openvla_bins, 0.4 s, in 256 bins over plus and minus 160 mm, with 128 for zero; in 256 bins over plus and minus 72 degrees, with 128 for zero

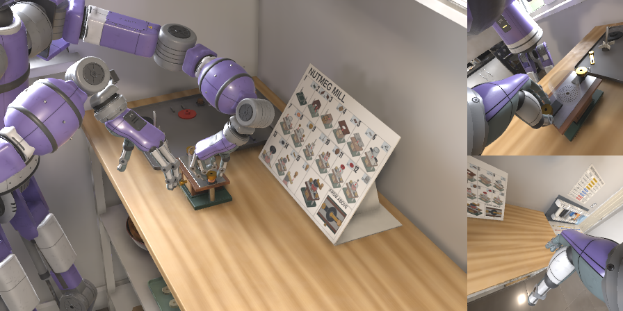R -167 33 1450, 0 85 53, 93 19 -30, 96, tips 15 -12 123, 21 106 124, 4 106 125, -13 107 122. L -55 44 1845, 0 78 63, 100 -1 1, 22, tips 15 -28 125, 24 -64 125, 6 -65 125, -11 -43 56. Base. Camera 1120, 0 -84 -54

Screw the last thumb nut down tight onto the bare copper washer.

128 128 128 128 128 128 255 128 128 128 128 128 128 128 128 128 128 128 128 128 128 128 129 75 95 72 128 130 128 128 125 128 128 126 128 128 128 128 128 128 128
